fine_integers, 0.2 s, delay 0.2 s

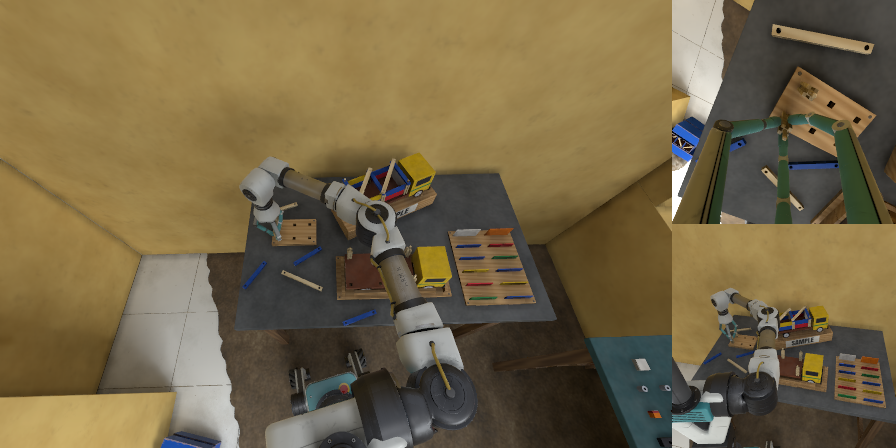R 650 68 858, 0 0 -100, -23 -97 0, 12, tips 0 -11 199, 12 6 199, -12 6 199. Base. Camera 107 -21 1811, 48 -13 -87, -26 -97 0
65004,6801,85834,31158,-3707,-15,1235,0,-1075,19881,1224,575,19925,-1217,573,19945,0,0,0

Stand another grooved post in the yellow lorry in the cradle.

65045,6845,86221,31158,-3707,-15,0,0,-318,19623,-323,-122,19329,335,-91,19380,1,5,0
